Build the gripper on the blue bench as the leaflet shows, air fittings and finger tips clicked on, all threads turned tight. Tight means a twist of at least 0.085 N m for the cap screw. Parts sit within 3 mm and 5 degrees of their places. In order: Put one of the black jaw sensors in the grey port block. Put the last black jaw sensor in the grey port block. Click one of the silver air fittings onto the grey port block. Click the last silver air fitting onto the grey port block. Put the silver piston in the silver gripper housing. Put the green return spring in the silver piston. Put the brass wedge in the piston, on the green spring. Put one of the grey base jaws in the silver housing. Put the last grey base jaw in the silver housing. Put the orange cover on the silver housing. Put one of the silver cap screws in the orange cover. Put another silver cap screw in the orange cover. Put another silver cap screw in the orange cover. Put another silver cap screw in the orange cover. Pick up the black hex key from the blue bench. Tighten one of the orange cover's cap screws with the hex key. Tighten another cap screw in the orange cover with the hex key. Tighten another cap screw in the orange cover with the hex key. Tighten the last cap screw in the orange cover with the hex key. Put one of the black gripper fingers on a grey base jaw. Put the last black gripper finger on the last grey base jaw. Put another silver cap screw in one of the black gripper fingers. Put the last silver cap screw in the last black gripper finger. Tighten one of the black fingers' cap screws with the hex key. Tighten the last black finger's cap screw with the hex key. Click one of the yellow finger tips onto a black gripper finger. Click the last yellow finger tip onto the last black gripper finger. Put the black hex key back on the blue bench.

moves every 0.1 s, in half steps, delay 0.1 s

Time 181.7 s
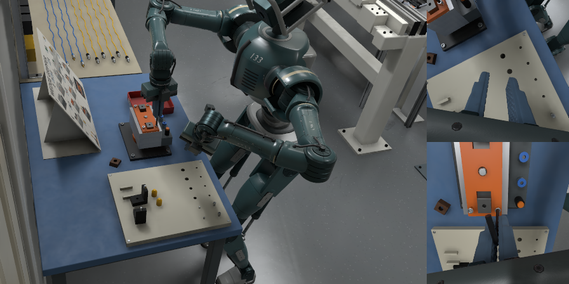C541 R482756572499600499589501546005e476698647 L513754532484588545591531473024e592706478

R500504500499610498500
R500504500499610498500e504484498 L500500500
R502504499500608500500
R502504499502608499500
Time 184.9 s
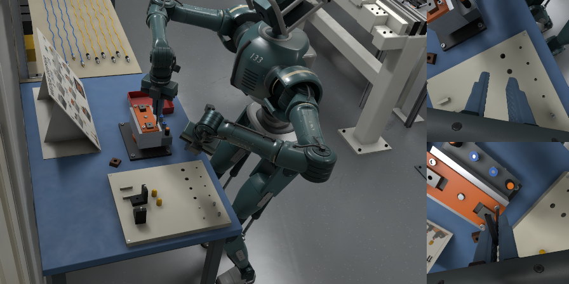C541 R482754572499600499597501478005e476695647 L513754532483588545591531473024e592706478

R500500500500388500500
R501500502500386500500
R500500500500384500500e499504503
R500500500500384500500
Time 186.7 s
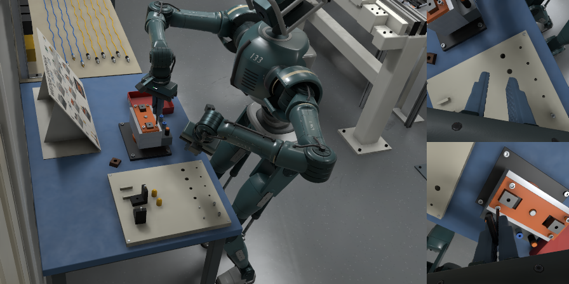C541 R482754572499600500410500544005e475702647 L513754532484588545591531473024e592706478

R500510500
R500514500
R500512500500506500500
R500510500500544500500
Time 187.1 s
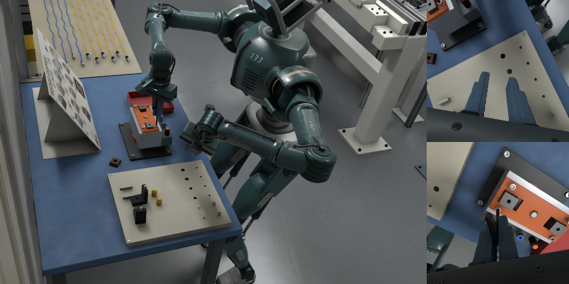C541 R482755572499600499411500545005e475703647 L514754532483588545591531473024e592706478

R500510500500588500500
R500504500500606500500
R500504500500610500500
R500504500500610500500
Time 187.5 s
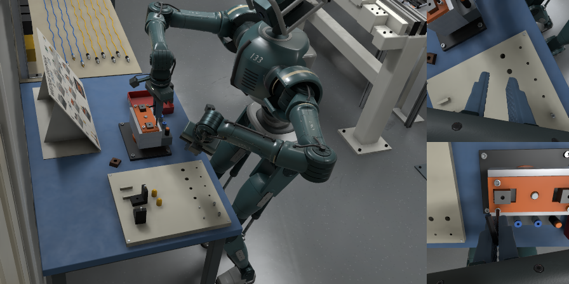C541 R482756572499600499456500590005e475702647 L514754532483588545591531473024e592706478

R500504500500608500500
R500504500500610500500
R500504500500610500500
R500504500499608498500
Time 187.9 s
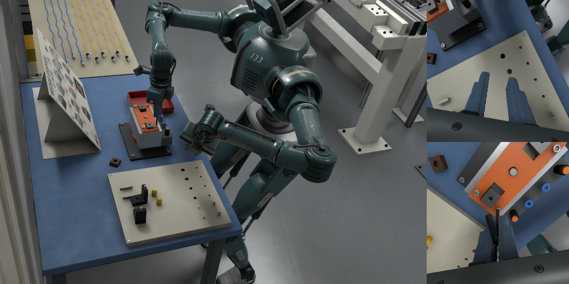C541 R482756572499600499536501593005e475701647 L514754532483588545591531473024e592706478

R500504500499610498500e502488499
R502504499502610499500
R502504499502608499500
R500504500500610500500
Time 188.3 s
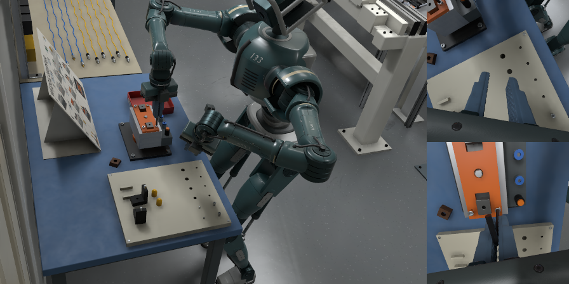C541 R482756572499600500593501537005e475699647 L514754532483588545591531473024e592706478

R500504500499612498500
R500504500499610498500
R502504499500608500500
R501504497502608499500
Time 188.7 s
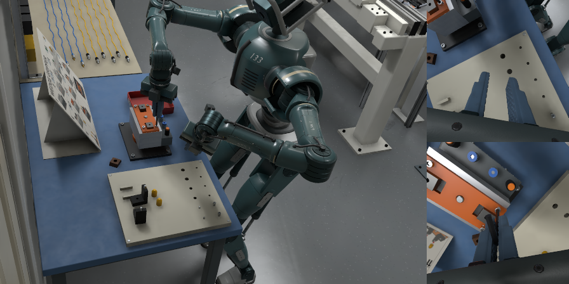C541 R482756572499600499590501456005e476697647 L513754532483588545591531473024e592706478

R499504498501610497500
R500504500499610498500
R500504500500610500500
R500504500500610500500e504482495
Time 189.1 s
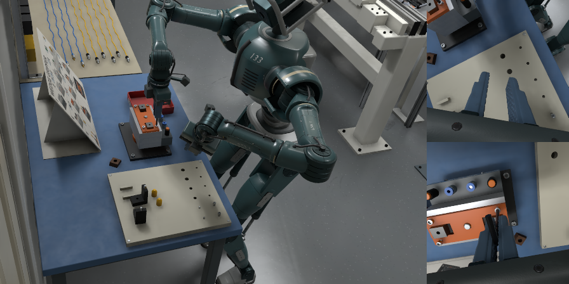C541 R482756572499600499528500404005e476695647 L514754532483588545591531473024e592706478

R500504500500610500500
R500504500500610500500
R500504500500610500500
R500504500502608499500
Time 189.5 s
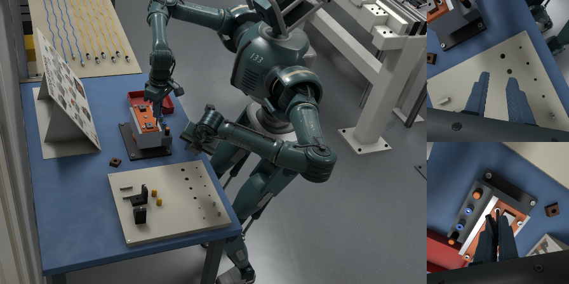C541 R482756572499600499448499414005e477691647 L514754532483588545591531473024e592706478

R500506500502602499500
R500504500500564500500
hold
R500504500500504500500
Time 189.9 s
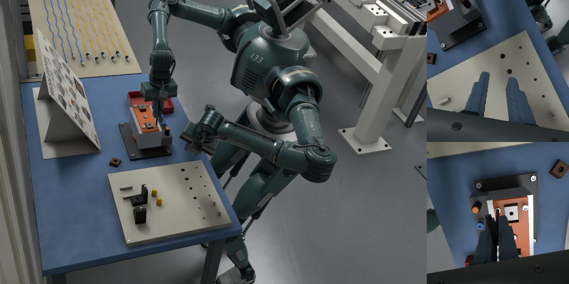C541 R482756572499600499409498458005e478689647 L514754532483588545591531473024e592706478

hold
hold
R500494500500480500500
R500486500500458500500
R500486500500426500500
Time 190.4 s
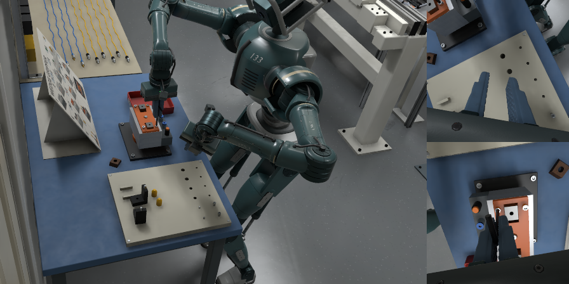C541 R482756572499600499412499453005e478689647 L513754532484588545591531473024e592706478

R502494499500400500500
R501498497500390500500
R499500498500388500500
R500500500498386501500
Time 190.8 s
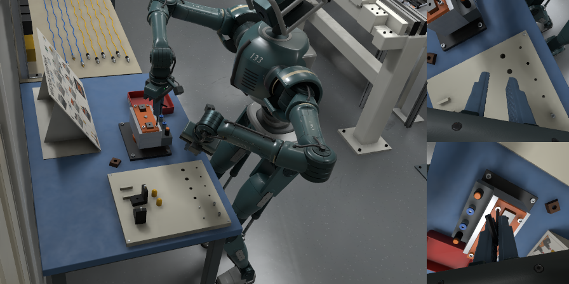C541 R482754572499600500462499408005e477691647 L513754532484588545591531473024e592706478

R500500500498386501500e497512499
R500500500500386500500
R500500500500386500500
R500500500500386500500
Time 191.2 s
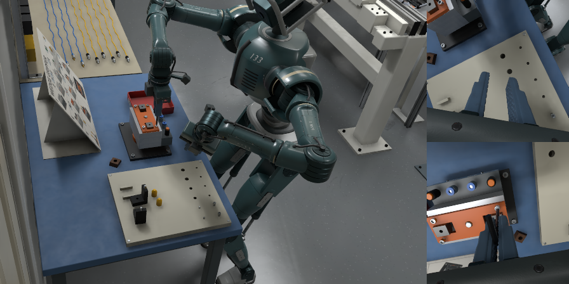C541 R482754572499600499546500411005e476694647 L513754532484588545591531473024e592706478

R500500500500386500500
R502500499498386501500e498506501
R501500502498386501500
R499500503500386500500
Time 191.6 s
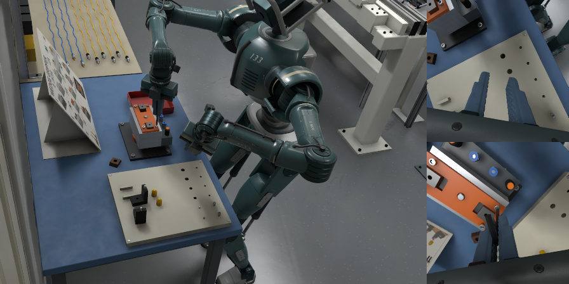C541 R482754572499600499598501478005e476697647 L513754532483588545591531473024e592706478

R500500500500386500500
R502500499500386500500
R501500502500386500500
R500500500500386500500
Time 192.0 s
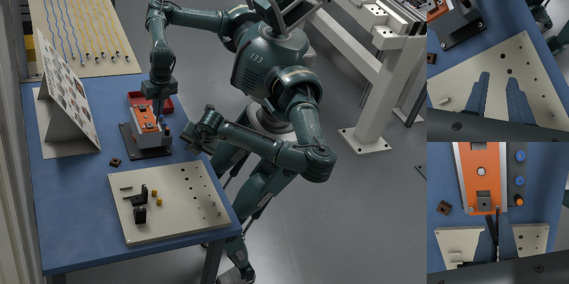C541 R482754572499600500580501560005e475699647 L513754532484588545591531473024e592706478

R500500500500384500500
R500502500500386500500e500502500
R498500501498388501500
R498498501498386501500
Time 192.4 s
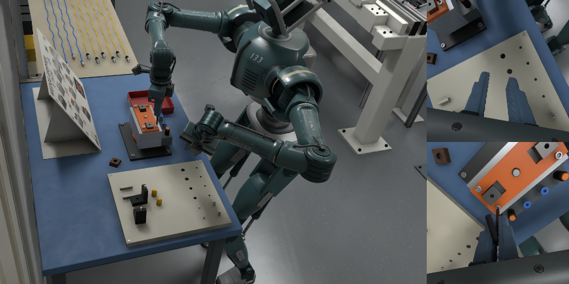C541 R482754572499600500505500600005e475701647 L513754532484588545591531473024e592706478

R500500500500386500500
R500500500501386502500
R500500500501392502500
R500500500500434500500
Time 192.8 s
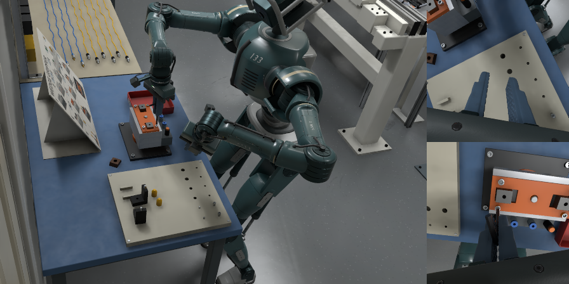C541 R482754572499600499427500569005e475703647 L513754532483588545591531473024e592706478

R500500500500478500500
hold
R500500500
hold
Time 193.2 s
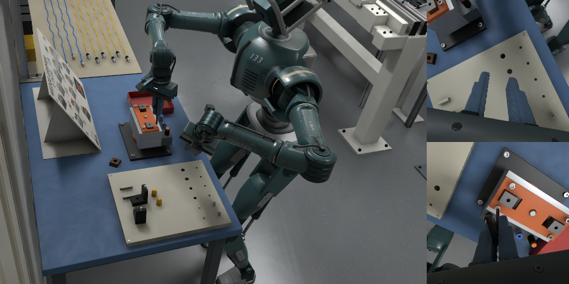C541 R482754572499600499410499544005e475703647 L513754532483588545591531473024e592706478

R500504500
R500510500
R500514500
R500512500500506500500
R500510500500546500500
